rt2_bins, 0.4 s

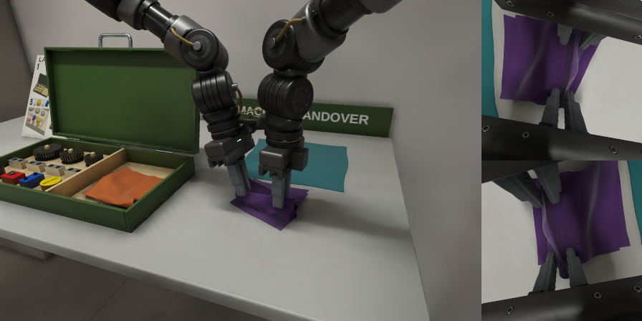R 459 -40 38, 0 0 -100, 100 9 0, 18. L 450 47 38, 3 -29 -96, -100 -9 0, 10. Base. Camera -8 -280 367, 73 53 -42, 58 -82 -2

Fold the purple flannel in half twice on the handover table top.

0 129 128 136 128 129 128 194 129 128 136 128 128 128 195 128 128 128
